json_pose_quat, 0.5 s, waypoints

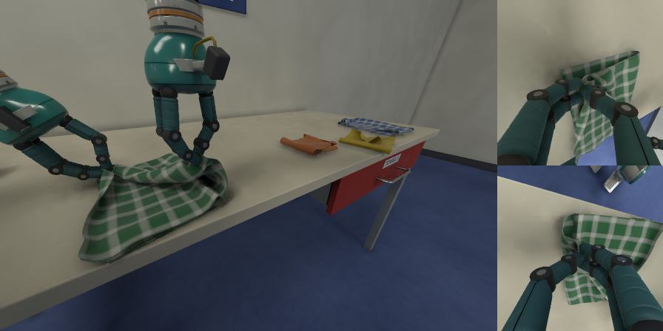R 437 85 881, 0 1 -100, -75 66 1, 0, tips 0 -2 146, 12 6 148, -12 2 146. L 477 289 833, 25 -40 -88, 45 -76 48, 0, tips 0 11 146, 12 -5 147, -12 -3 147. Base. Head 0 26. Camera 192 0 976, 90 0 -44, 0 -100 0
{"right": {"position": [0.437, 0.085, 0.881], "rotation": [0.003, -0.412, 0.911, 0.006], "gripper": 0.000, "thumb": [0.000, -0.002, 0.146], "index": [0.012, 0.006, 0.148], "middle": [-0.012, 0.002, 0.146]}, "left": {"position": [0.477, 0.289, 0.833], "rotation": [0.235, 0.934, 0.260, 0.071], "gripper": 0.000, "thumb": [0.000, 0.011, 0.146], "index": [0.012, -0.005, 0.147], "middle": [-0.012, -0.003, 0.147]}, "base": [0.000, 0.000, 0.000], "head": [0.000, 0.451]}

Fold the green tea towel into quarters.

{"right": {"position": [0.415, 0.093, 0.882], "rotation": [0.010, -0.558, 0.830, -0.005], "thumb": [0.000, 0.009, 0.140], "index": [0.012, -0.003, 0.143], "middle": [-0.012, -0.004, 0.143]}, "left": {"thumb": [0.000, -0.002, 0.141], "index": [0.012, 0.003, 0.143], "middle": [-0.012, 0.007, 0.143]}}
